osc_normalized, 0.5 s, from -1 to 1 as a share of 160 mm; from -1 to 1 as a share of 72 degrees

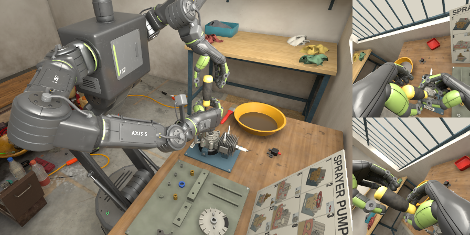R 429 -38 1072, -40 91 -10, 92 40 -7, 17, tips 14 29 124, 24 60 126, 6 62 125, -10 43 56, -22 42 51. L 429 -31 1136, -3 -12 -99, -79 -60 10, 58, tips 15 -11 124, 21 -83 126, 4 -83 125, -13 -84 122, -28 -86 109. Base. Camera 627 -635 1476, -37 71 -60, 89 45 -2

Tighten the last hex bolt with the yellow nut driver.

[0.000, 0.000, 0.000, 0.000, 0.000, 0.000, 0.95, 0.000, 0.000, 0.000, 0.000, 0.000, 0.000, 0.000, 0.000, 0.000, 0.000, 0.000, 0.000, 0.000, 0.000, 0.000, -0.020, -0.007, -0.005, 0.029, -0.053, 0.000, 0.19, 0.000, -0.059, 0.000, 0.001, 0.072, 0.000, 0.000, 0.063, 0.000, 0.000, 0.063, 0.000, 0.000, 0.047, 0.000, 0.000, 0.000, 0.000]
